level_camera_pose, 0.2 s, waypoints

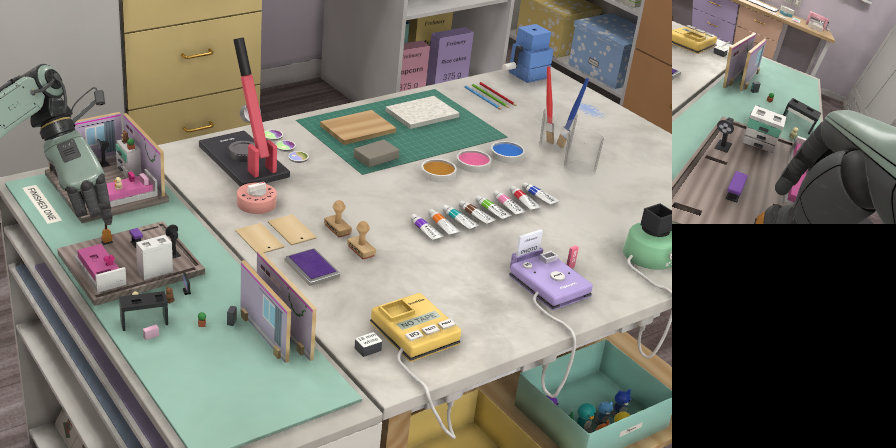R -383 1099 1771, 25 97 7, 39 -3 -92, 5, tips 20 39 149, 21 73 150, 8 53 90, -13 48 80. Camera 1951, 3 53 85, 100 -5 0
R404775693525597507539497408005t500500500i500500500m500500500r500500500

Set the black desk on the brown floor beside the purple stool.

R404770693525597507539497408005t500499500
